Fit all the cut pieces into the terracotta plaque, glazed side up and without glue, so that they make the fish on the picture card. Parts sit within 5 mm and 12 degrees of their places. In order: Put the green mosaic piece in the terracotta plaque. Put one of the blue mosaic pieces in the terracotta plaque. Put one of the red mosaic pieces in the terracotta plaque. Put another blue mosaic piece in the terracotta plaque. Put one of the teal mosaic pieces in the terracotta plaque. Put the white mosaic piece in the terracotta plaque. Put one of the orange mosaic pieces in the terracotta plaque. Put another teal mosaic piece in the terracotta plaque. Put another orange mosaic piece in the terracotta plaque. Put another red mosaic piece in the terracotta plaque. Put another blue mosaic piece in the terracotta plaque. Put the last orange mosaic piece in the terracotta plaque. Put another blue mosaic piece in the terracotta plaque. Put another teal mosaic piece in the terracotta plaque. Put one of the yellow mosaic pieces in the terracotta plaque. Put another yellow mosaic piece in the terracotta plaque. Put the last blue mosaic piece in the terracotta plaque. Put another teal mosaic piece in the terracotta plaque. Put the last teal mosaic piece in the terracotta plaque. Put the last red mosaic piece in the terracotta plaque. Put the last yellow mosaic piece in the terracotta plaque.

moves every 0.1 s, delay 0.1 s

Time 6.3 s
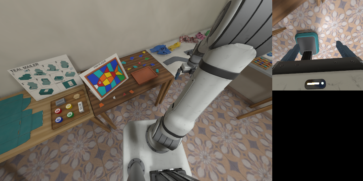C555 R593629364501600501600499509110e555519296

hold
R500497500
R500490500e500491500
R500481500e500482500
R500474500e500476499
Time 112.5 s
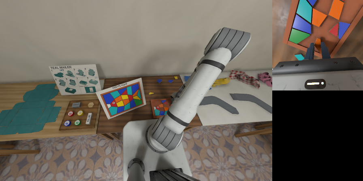C555 R591696341494600497442499582019e583546328

R500500500
hold
hold
R500501500
R500503501
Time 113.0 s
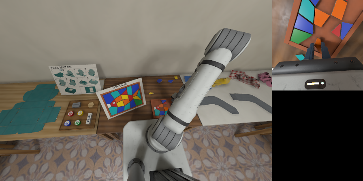C555 R591696340494600496442500581019e583546328

R500505502
R500505502
R500505501
R500506500
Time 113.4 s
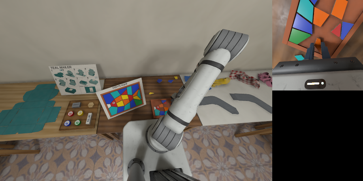C555 R591698341494600496442500581019e584548329

R500506500500500500510
R500503500500500500506
hold
hold
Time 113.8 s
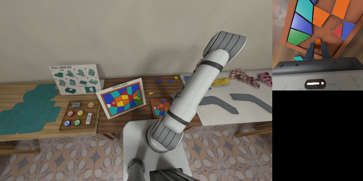C555 R591700341494600496442500581024e585550330

hold
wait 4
R500494501
R499487503500500500529
R497483512500499500500
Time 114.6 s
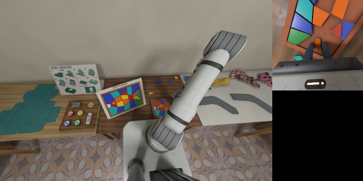C555 R591698341494600496442500581025e584549330

R494485522500497500500
R491491538500496500500
R488497549501495500500
R485499558501494499500
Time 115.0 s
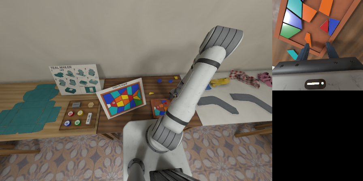C555 R588693352494600496439500579053e578545330

R484500561502493498500
R484500564502493498500
R484500564502493499500
R485500565502493499500
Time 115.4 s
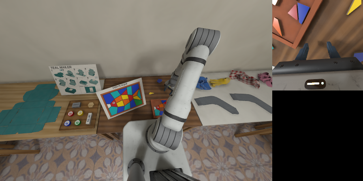C555 R581693380497600498431500572054e567552342

R484500564502493498500
R484500563502493498500
R484501562502494499500
R487505554502495499500
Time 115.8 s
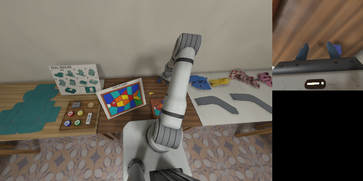C555 R575693403499600499425500566054e562558348

R490510544501496499500
R493510529501497500500
R496508518501498500500
R498503508
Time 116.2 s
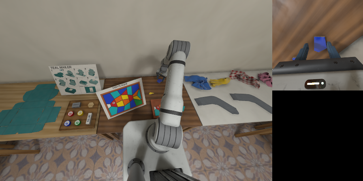C555 R571697419500600500421500561054e557571356

hold
hold
R500500499
hold
